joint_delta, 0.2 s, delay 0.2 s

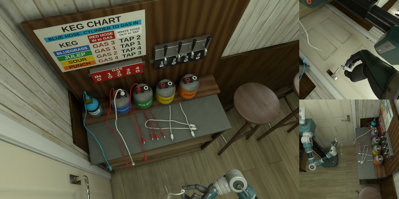R joints 6 52 -5 122 -61 80 19, 379 -97 1075, 47 85 -23, -86 39 -32, 10, tips 15 34 124, 24 58 125, 7 59 125, -10 43 56, -22 42 51. Torso joints 777. Base. Camera 400 55 2057, 41 -9 -91, -22 -98 0

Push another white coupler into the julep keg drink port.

R496497499497497500495490t502524490i497488495m498486493r500500500l500500500 T518 B500500500
